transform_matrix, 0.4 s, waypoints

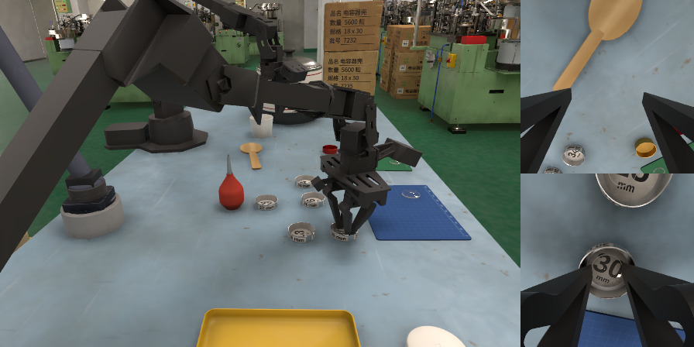R 443 -81 14, 1 0 -100, -22 98 0, 25. L 343 292 106, 0 0 -100, 79 62 0, 60. Camera 289 -582 340, 3 91 -40, 100 -5 -4
right matrix: -0.977 -0.215 0.007 0.443 -0.215 0.977 0.001 -0.081 -0.007 0.000 -1.000 0.014; gripper: 0.025
left matrix: -0.619 0.785 0.004 0.343 0.786 0.619 -0.001 0.292 -0.003 0.002 -1.000 0.106; gripper: 0.060

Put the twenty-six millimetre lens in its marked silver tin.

right matrix: -0.972 -0.234 0.031 0.444 -0.233 0.972 0.020 -0.064 -0.035 0.012 -0.999 0.061; gripper: 0.015
left matrix: -0.619 0.785 0.005 0.343 0.785 0.619 -0.002 0.292 -0.004 0.002 -1.000 0.106
